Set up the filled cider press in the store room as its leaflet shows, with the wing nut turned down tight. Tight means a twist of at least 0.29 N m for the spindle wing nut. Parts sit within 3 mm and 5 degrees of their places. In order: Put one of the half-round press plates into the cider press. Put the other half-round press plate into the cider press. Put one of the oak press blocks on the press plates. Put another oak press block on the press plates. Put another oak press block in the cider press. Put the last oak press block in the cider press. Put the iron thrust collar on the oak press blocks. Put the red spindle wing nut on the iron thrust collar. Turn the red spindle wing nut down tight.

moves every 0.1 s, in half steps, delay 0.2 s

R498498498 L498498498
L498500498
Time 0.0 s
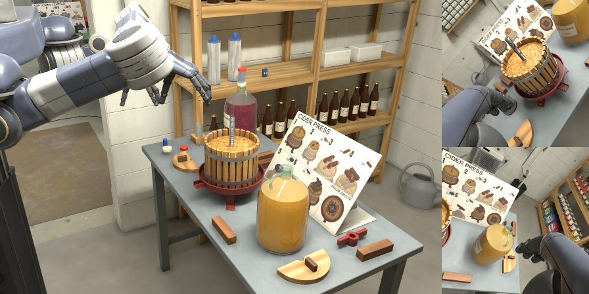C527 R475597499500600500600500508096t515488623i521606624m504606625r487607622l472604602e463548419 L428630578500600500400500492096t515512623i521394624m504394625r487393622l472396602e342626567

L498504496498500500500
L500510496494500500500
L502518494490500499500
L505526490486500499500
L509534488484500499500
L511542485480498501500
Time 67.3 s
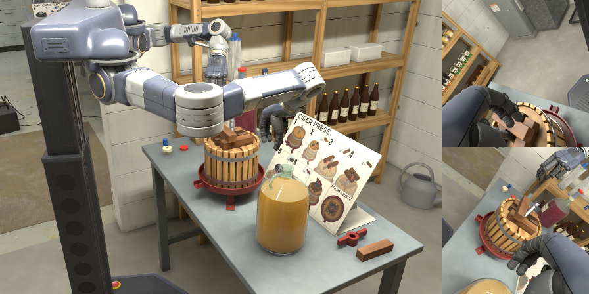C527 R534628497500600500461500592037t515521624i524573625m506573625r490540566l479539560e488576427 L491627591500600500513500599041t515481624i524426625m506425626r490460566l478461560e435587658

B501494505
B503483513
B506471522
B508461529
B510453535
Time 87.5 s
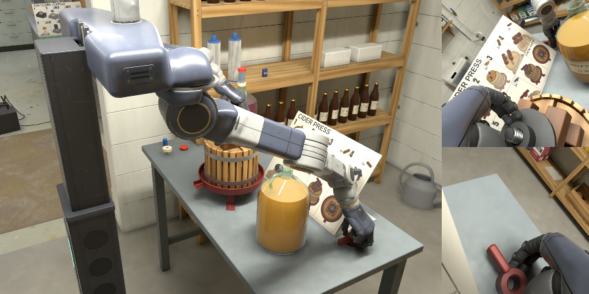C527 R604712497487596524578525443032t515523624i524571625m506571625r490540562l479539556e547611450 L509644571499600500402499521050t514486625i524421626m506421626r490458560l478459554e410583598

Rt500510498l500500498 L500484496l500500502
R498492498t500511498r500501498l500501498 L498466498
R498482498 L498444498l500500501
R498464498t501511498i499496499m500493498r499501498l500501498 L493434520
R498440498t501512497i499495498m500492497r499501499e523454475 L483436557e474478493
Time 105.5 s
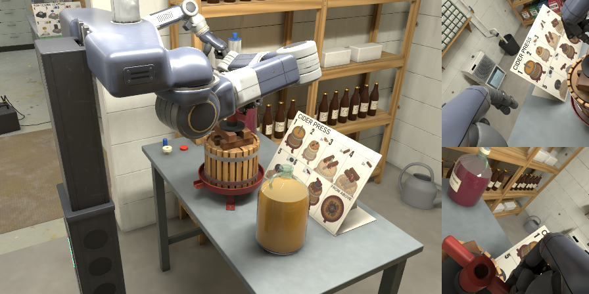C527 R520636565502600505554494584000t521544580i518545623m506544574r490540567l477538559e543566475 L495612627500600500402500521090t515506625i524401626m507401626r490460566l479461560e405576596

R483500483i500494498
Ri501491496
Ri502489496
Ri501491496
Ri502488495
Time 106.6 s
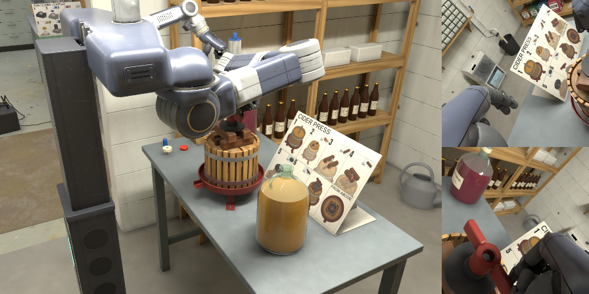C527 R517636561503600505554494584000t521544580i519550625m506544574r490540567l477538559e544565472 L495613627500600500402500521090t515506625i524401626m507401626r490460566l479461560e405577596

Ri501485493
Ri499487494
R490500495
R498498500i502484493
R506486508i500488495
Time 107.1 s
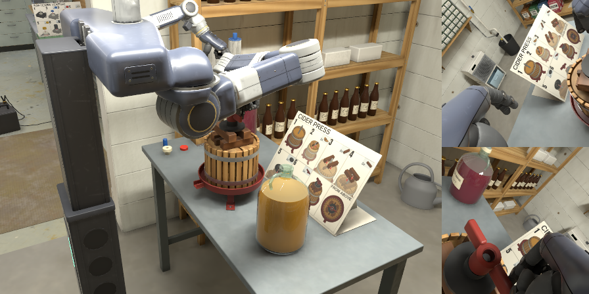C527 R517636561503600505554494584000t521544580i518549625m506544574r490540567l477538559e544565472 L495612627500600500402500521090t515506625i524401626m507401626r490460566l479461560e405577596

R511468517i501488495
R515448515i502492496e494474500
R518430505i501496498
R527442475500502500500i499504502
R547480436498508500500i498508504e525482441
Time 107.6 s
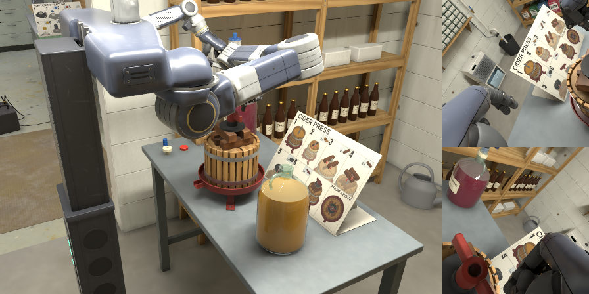C527 R520627564503600504554495584000t521543580i519537620m506544574r490540567l477538559e544562472 L494612626500600500402500521090t515506625i524401626m507401626r490460566l479461560e405577596

R561508411498518502500e530488427
R561520407496526504500i500503501e526494431
R552520417496526504500i500502501e517498443 L498498496
R542516432496522504500e513498451
R531510450496516502500e508498464
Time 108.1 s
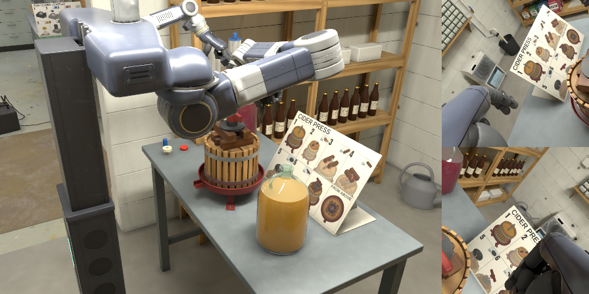C527 R535625546501600502566498575000t521544580i518545624m506544574r490540567l477538559e550557456 L495612626500600500402500521090t515506625i524401626m507401626r490460566l479461560e405576596

R520504467498510500500i499502501
R511500481
hold
hold
hold
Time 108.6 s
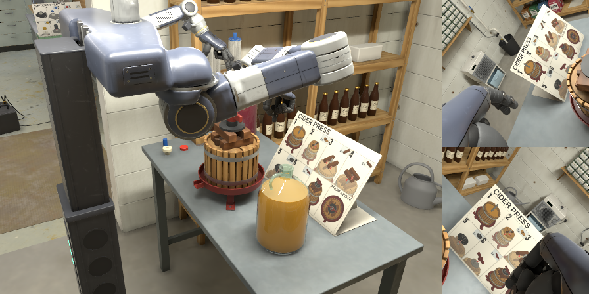C527 R542627536500600500573500568000t521544580i517547624m506544574r490540567l477538559e552556447 L494612627500600500402500521090t515506625i524401626m507401626r490460566l479461560e405577596

hold
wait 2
Rt500501508i499510503m500500504
Rt499493528i498523504m499503520r500499513l501499506
Rt496469542i500541503m498523542r499507537l501501527
Rt495451533i504547498m498555544r497544552l497525546
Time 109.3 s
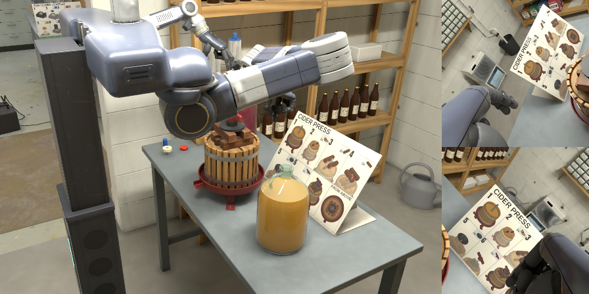C527 R542627536500600500573500568000t521544586i517553626m506543577r490540567l477538560e552556447 L494612627500600500402500521090t515506625i524401626m507401626r490460566l479461560e405577596

Rt496454513i504532497m499551527r498561539l493560536
Ri502517496m500532507r499550515l493559514
Rt500488498i502508498m500516500r500528500l499534497
Rt500495499m500509499r500512498l501512495
Rl501507496
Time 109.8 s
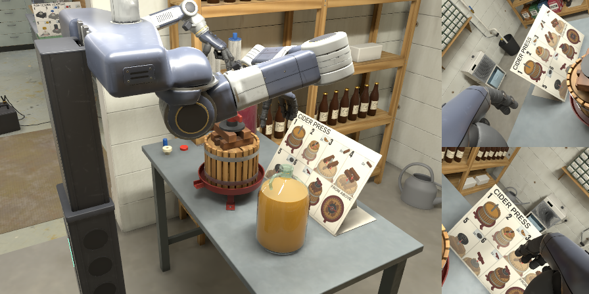C527 R542627536500600500573500568094t515491624i520602625m504599626r488598623l471595607e552556447 L494612627500600500402500521090t515506625i524401626m507401626r490460566l479461560e405577596

hold
hold
Rl500501500
Rl500499501
Rl500499500
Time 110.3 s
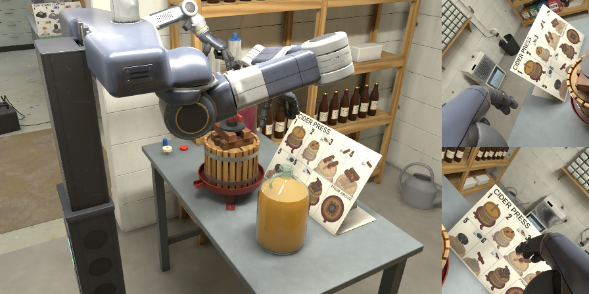C527 R542627536500600500573500568096t515488623i521606624m504606625r488607622l472605602e552556447 L494612627500600500402500521090t515506625i524401626m507401626r490460566l479461560e405577596

hold
hold
hold
hold
hold
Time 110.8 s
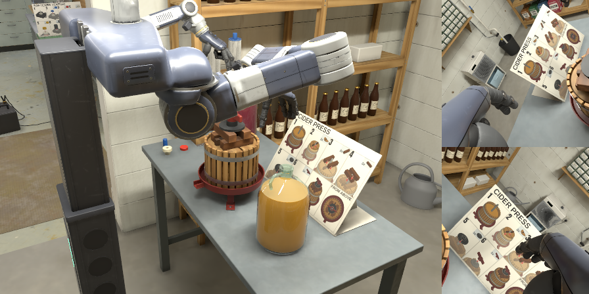C527 R542627536500600500573500568096t515488623i521606624m504606625r488607622l473601604e552556447 L494612627500600500402500521090t515506625i524401626m507401626r490460566l479461560e405577596

hold
hold
hold
hold
hold
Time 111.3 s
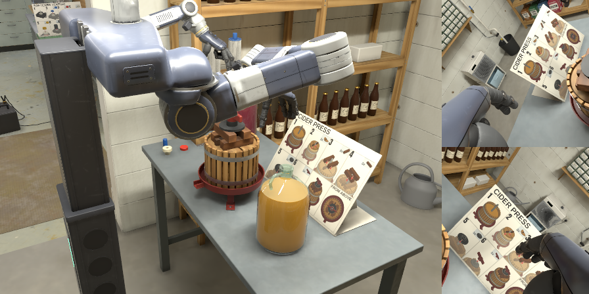C527 R542627536500600500573500568096t515488623i521606624m504606625r488607622l473601604e552556447 L494612627500600500402500521090t515506625i524401626m507401626r490460566l479461560e405577596

hold
hold
hold
hold
hold
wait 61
done
